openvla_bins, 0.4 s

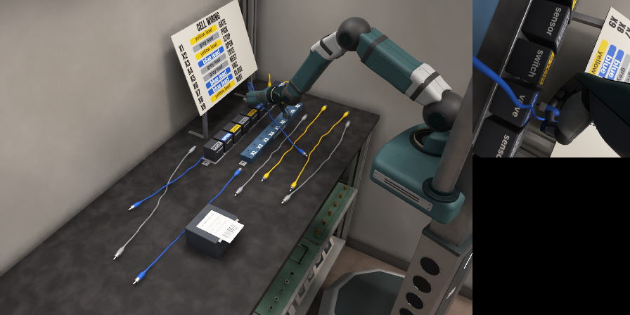R 69 -247 1786, -10 -21 97, -99 7 -9, 2, tips 17 33 106, 19 56 108, 7 46 62. Base. Camera 1027, 0 -77 -63

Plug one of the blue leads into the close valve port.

129 130 128 128 128 128 0 128 129 127 129 127 127 128 128 128 128 128 128
